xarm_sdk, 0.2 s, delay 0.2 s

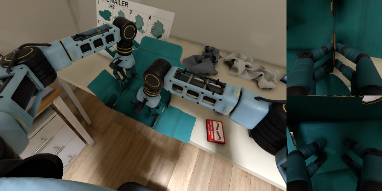R 426 134 802, 3 20 -98, 13 97 20, 31, tips 19 -23 131, 19 24 131, -19 23 131, -19 -23 131. L 516 261 839, -18 3 -98, 13 99 1, 0, tips 19 6 130, 19 -6 130, -19 -8 130, -19 4 129. Base. Head 20 52. Camera 122 27 1302, 58 21 -79, 34 -94 0
right.set_servo_cartesian([425.8, 134.1, 802.2, 168.5, 0.2, 172.3])
right.set_gripper_position(232)
right.move_thumb(18.5, -23.1, 131.0)
right.move_index(18.6, 23.6, 130.9)
right.move_middle(-18.6, 22.5, 130.7)
right.move_ring(-18.6, -23.3, 131.0)
left.set_servo_cartesian([516.2, 261.4, 839.0, 179.6, -10.3, 172.8])
left.set_gripper_position(0)
left.move_thumb(18.6, 6.1, 129.9)
left.move_index(18.6, -5.8, 130.3)
left.move_middle(-18.6, -7.8, 129.7)
left.move_ring(-18.6, 4.2, 129.5)
base.move(0.0, 0.0, 0.0)
head.move(20.1, 52.0)

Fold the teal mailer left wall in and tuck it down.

right.set_servo_cartesian([426.0, 134.0, 791.4, 167.8, 0.0, 172.3])
right.set_gripper_position(293)
right.move_thumb(18.5, -31.9, 133.0)
right.move_index(18.6, 23.2, 130.8)
right.move_middle(-18.6, 22.6, 130.7)
right.move_ring(-18.6, -27.5, 133.0)
left.set_servo_cartesian([496.7, 263.5, 832.4, 180.1, 8.6, 172.7])
left.set_gripper_position(1)
left.move_thumb(18.5, -22.6, 109.2)
left.move_index(18.6, 35.7, 92.5)
left.move_middle(-18.6, 31.1, 96.7)
left.move_ring(-18.6, -33.1, 95.1)
base.move(0.1, 0.0, 0.0)
